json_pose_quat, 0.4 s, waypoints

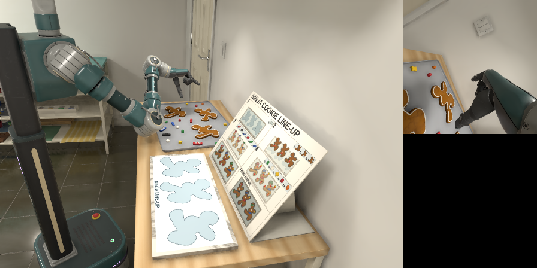R 612 -121 140, 35 -49 -80, 92 1 39, 72, tips 15 -12 123, 16 105 124, 6 44 74, -10 40 66, -22 39 60. Base. Camera -199 -1104 554, 60 65 -46, 75 -66 5
{"arm": {"position": [0.612, -0.121, 0.140], "rotation": [0.316, 0.703, 0.636, -0.040], "gripper": 0.072, "thumb": [0.015, -0.012, 0.123], "index": [0.016, 0.105, 0.124], "middle": [0.006, 0.044, 0.074], "ring": [-0.010, 0.040, 0.066], "little": [-0.022, 0.039, 0.060]}, "base": [0.000, 0.000, 0.000]}

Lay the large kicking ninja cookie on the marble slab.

{"arm": {"position": [0.595, -0.078, 0.104], "rotation": [0.167, 0.746, 0.644, 0.015], "gripper": 0.071, "index": [0.016, 0.106, 0.124], "middle": [0.006, 0.043, 0.074], "little": [-0.021, 0.039, 0.060]}, "base": [0.000, 0.000, -0.001]}
